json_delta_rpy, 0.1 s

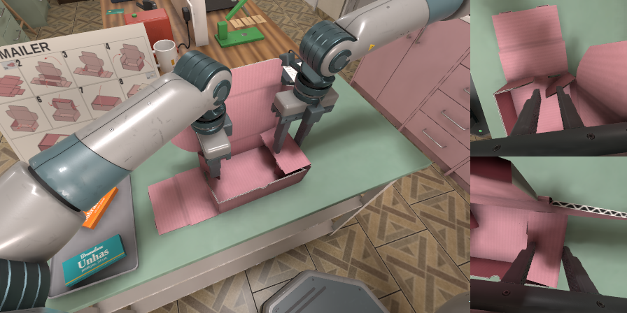R 536 -76 81, 3 6 -100, -21 -97 -7, 51. L 590 119 77, 6 -1 -100, 97 -21 6, 31. Base. Camera 305 245 552, 48 -32 -82, -56 -83 0

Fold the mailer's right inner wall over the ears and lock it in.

{"right": {"position": {"x": 6.9, "y": 18.6, "z": 41.5}, "rotation": {"roll": 3.5, "pitch": -1.8, "yaw": 0.2}, "grip": 0.24}, "left": {"position": {"x": 7.5, "y": -0.4, "z": 18.3}, "rotation": {"roll": -0.7, "pitch": -3.6, "yaw": 0.1}, "grip": 0.23}}
